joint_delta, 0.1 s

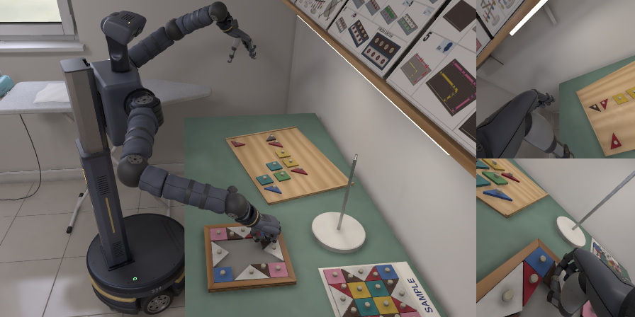R joints 96 119 -108 81 113 -42 -37, 271 -731 843, 4 -1 -100, 98 -21 4, 3, tips 18 34 106, 18 58 108, 7 45 63, -10 42 56, -22 41 51. L joints 118 -1 -75 68 76 -101 67, 538 -91 1218, 0 0 -100, -100 0 0, 96, tips 15 12 123, 21 -106 124, 4 -106 125, -13 -107 122, -28 -104 102. Torso joints 626. Base. Camera -251 -1422 1740, 42 72 -56, 87 -49 2

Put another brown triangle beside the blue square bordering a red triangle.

R508495489491507501487497t500505498i501494497m500500500r500500500l500500500
